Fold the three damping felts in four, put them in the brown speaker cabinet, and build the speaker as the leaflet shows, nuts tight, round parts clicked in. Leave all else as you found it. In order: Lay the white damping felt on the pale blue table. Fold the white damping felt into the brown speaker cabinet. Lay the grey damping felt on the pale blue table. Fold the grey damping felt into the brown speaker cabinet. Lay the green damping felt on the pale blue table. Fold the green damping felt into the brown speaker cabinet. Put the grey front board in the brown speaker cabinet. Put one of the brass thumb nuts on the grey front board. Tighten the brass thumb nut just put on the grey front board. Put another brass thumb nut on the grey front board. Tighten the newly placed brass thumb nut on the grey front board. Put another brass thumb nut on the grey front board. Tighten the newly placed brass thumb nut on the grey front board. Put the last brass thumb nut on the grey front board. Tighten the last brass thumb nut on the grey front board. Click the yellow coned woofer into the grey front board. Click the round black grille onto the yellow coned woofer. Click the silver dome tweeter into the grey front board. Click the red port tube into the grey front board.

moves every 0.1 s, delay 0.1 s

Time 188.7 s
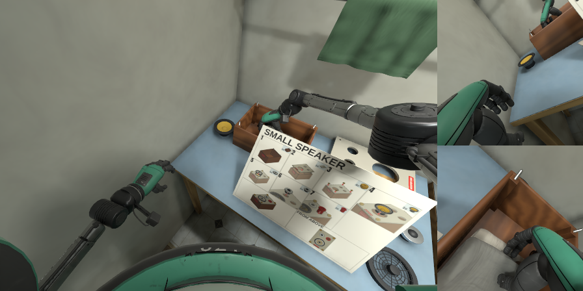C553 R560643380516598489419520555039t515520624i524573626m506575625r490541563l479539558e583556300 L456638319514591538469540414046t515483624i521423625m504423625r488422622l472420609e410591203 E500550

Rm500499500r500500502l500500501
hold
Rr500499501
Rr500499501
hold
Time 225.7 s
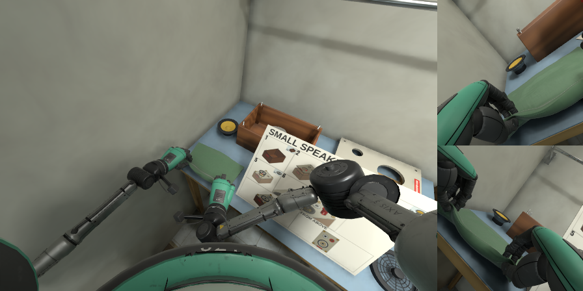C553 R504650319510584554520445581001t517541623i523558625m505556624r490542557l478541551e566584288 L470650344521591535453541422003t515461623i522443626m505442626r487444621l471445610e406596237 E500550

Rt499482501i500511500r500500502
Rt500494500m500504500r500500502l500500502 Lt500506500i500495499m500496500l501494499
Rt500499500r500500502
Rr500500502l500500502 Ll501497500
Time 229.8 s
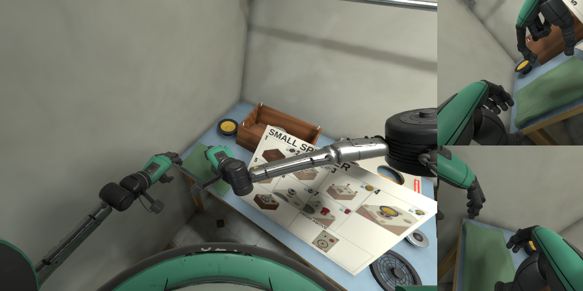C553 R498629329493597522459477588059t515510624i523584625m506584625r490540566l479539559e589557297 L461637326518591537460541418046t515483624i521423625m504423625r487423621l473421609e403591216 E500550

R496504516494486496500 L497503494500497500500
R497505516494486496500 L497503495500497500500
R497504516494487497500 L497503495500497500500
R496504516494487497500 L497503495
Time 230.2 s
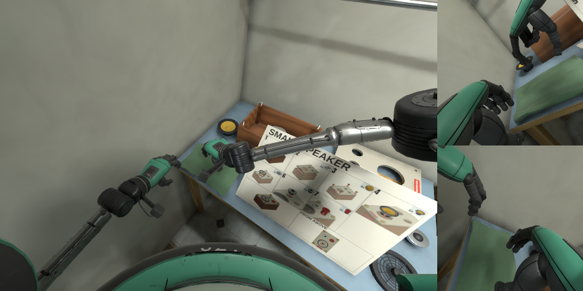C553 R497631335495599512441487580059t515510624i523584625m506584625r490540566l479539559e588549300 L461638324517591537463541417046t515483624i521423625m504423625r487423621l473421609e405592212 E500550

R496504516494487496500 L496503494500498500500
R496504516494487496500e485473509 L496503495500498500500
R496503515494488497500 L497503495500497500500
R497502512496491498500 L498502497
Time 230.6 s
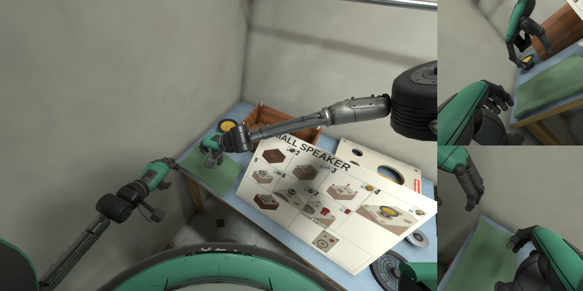C553 R495632341499600503427497568059t515510624i523584625m506584625r490540566l479539559e582540304 L460638321515591538466541416046t515483624i521423625m504423625r487423621l473421609e408592208 E500550

R498502508497494498500e495490502 L498502498
Re500496500
hold
hold
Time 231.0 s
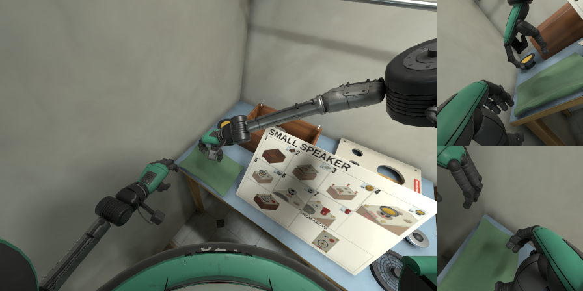C553 R495632343501600500422500562059t515510624i523584625m506584625r490540566l479539559e577535306 L459638320515591538467541415046t515483624i521423625m504423625r487423621l473421609e409592205 E500550

R499503501
hold
R499505502
R499510503500499500500
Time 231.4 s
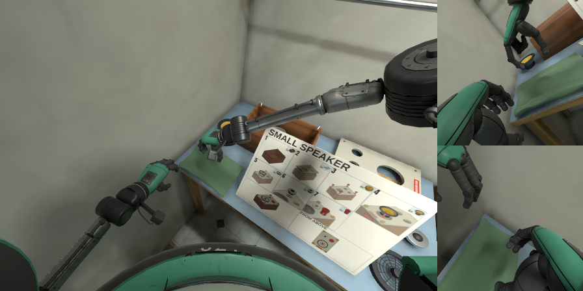C553 R495632343500600500422500563059t515510624i523584625m506584625r490540566l479539559e577535306 L459638320515591538467541415046t515483624i521423625m504423625r487423621l473421609e409592206 E500550

R499517504
R499522505500498500500
R499525505
R499524505500498500500
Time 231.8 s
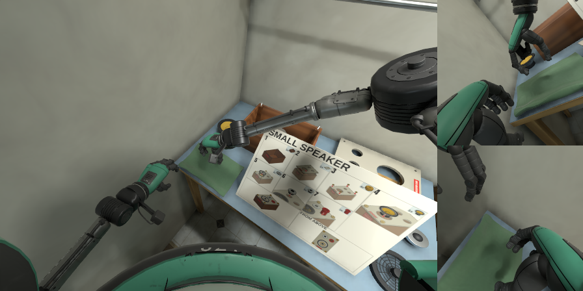C553 R495639345500600500421500561059t515510624i523584625m506584625r490540566l479539559e575539306 L459638320514591538467541415046t515483624i521423625m504423625r487423621l473421609e409592206 E500550

R500521503
R500518502
R499516502
R499515501
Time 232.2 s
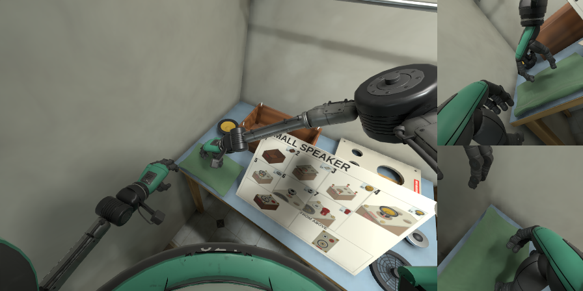C553 R495647345500600500420500560059t515510624i523584625m506584625r490540566l479539559e573544306 L459638320515591538467541415046t515483624i521423625m504423625r487423621l473421609e409592206 E500550

R499513501
R499513501
R499510502
R499508501
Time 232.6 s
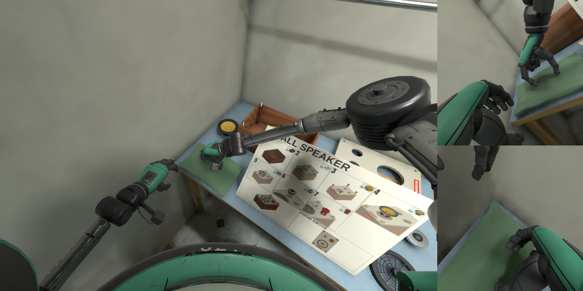C553 R495652345500600500420500560059t515510624i523584625m506584625r490540566l479539559e572549306 L459638320515591538467541415046t515483624i521423625m504423625r487423621l473421609e409592206 E500550

hold
hold
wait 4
R499503501
hold
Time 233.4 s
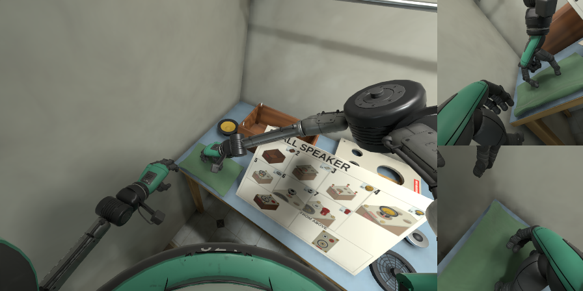C553 R495653345500600500420500560059t515510624i523584625m506584625r490540566l479539559e571550305 L459638320515591538467541415046t515483624i521423625m504423625r487423621l473421609e409592206 E500550

R499502501
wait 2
R499503501
R499504501m500501500
R499505501
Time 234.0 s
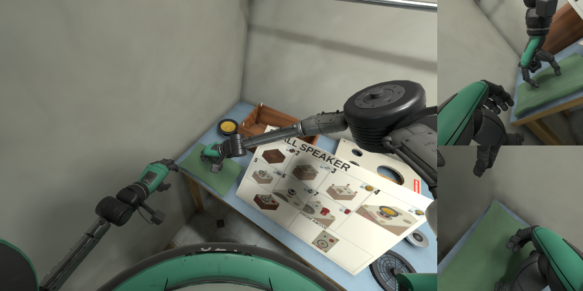C553 R495653345500600500420500560059t515510624i523584625m506584625r490540566l479539559e571550305 L459638320515591538467541415046t515483624i521423625m504423625r487423621l473421609e409592206 E500550

R499506501
hold
L499502501
R499505501i501501501
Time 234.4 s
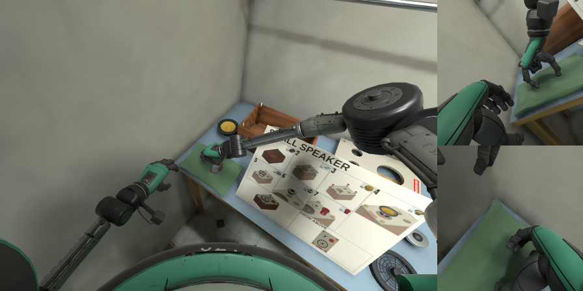C552 R495654346500600500420500560060t515509624i523584625m506584625r490540566l479539559e571551305 L459638320515591539467541415046t515483624i521423625m504423625r487423621l473421609e409592206 E500550

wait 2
R500506501i501502500
hold
Rm500502501
hold
Ri500503500
hold
Rt500506500i500496500m500495500
hold
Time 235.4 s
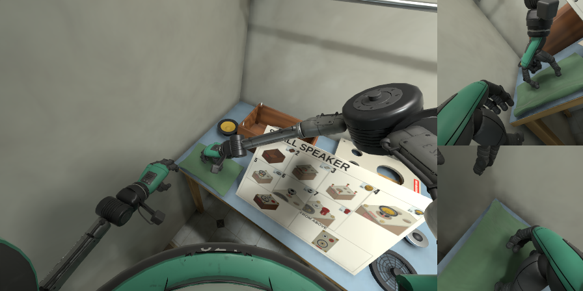C552 R495654346500600501420499560060t515509624i524584625m506584625r490540566l479539559e571551305 L459638320514591539467541415046t515483624i521423625m504423625r487423621l473421609e409592206 E500550

R499505501i500495500
Rt500505500i500495500m500495500
R500506500i500495500m500495500
Rt500504500i500495500m500495500
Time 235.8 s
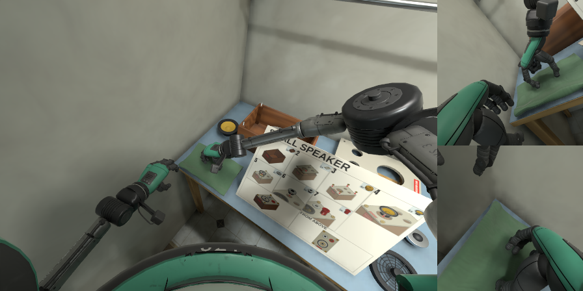C553 R495654346500600500420500560051t515513624i524580625m506579625r490540566l479539559e571551305 L459638320515591538467541415046t515483624i521423625m504423625r487423621l473421609e409592206 E500550

Rt500505500i500495500m500495500
Ri500495500m500495500
Ri500495500m500495500
Rt501505500i500495500m500495500
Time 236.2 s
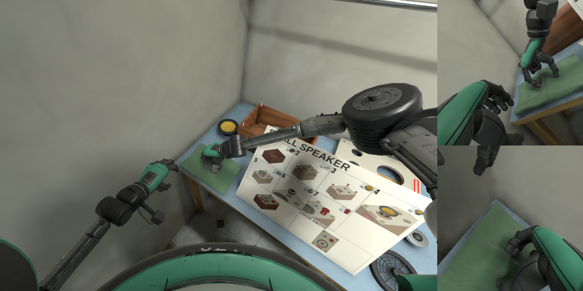C552 R495654346500600500420499560044t514516624i524576626m507574625r490540566l479539559e571551305 L459638320515591539467541415046t515483624i521423625m504423625r487423621l473421609e409592206 E500550

Ri500495500m500495500
Rt500505500i500494500m500495500
Rt500505500i500494500m500495500
Rt500505500i500494500m500495500
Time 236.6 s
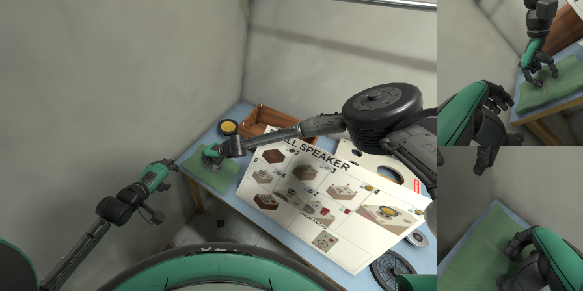C552 R495654346500600500420500560036t515518625i524570626m507569625r490540566l479539559e571551305 L459638320515591539467541415046t515483624i521423625m504423625r487423621l473421609e409592206 E500550

Rt500506500i500494500m500495500
Rt500506500i500494500m500495500
R501505501t501507499i500493499m500495500
Rt501507499i500493499m500495500
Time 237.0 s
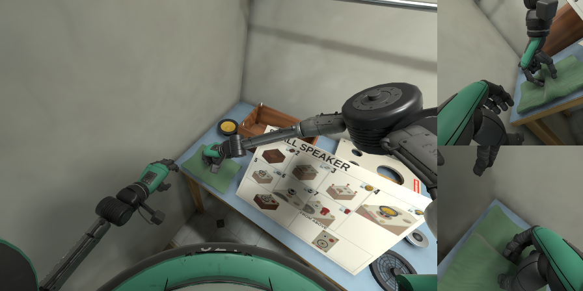C552 R495654346500600500420500560027t514522625i524565626m507563625r490540566l479539559e571551305 L459638320515591539467541415046t515483624i521423625m504423625r487423621l473421609e409592206 E500550

R500506501t500507500i500494500m500495500
Rt500505500i500495500m500495500
R500506500t500506500i500494500m499495500
Rt501507500i500493500m499495500
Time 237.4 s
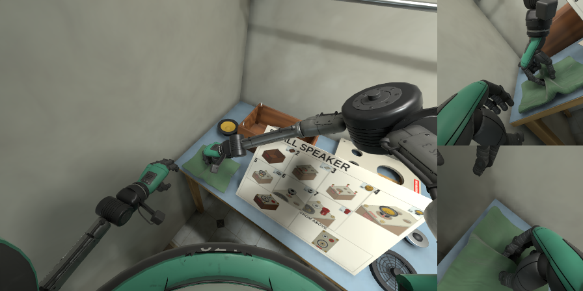C552 R495654346500600500420500560016t514527625i524558626m507558625r490540566l479539559e571551305 L459638320515591539467541415046t515483624i521423625m504423625r487423621l473421609e409592206 E500550

Rt501508500i500493500m500495500
Rt501506500i500492499m500494500
R501506500t501503499i499492498m500494499
Ri499496499m500493499
